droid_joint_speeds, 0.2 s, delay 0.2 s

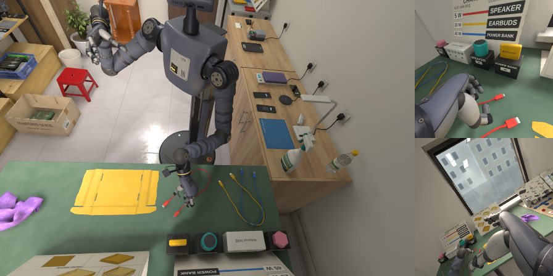R joints 42 29 8 141 81 -88 82, 379 -106 484, -4 93 -36, 99 10 14, 96, tips 15 -12 123, 21 106 124, 4 106 125, -13 107 122, -28 104 102. L joints 4 18 -1 110 -20 -92 99, 504 405 51, 45 1 -89, 2 -100 0, 16, tips 17 -24 106, 17 -67 107, 6 -44 74, -10 -40 66, -22 -39 59. Torso joints 775. Base. Camera 690 571 917, -51 -29 -81, -64 76 13

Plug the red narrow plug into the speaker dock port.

[0.00, 0.00, 0.00, 0.00, 0.00, 0.00, 0.01, 0.00, 0.000, 0.000, 0.000, 0.000, 0.000, 0.000, 0.000, 0.000, 0.000, 0.000, 0.000, 0.000, 0.000, 0.000, 0.000, 0.19, -0.03, -0.04, -0.62, -0.01, 0.44, 0.10, 0.85, 0.000, 0.000, 0.000, 0.000, 0.000, 0.000, 0.000, 0.000, 0.000, 0.000, 0.000, 0.000, 0.000, 0.000, 0.000, 0.000, 0.000, 0.000, 0.00]
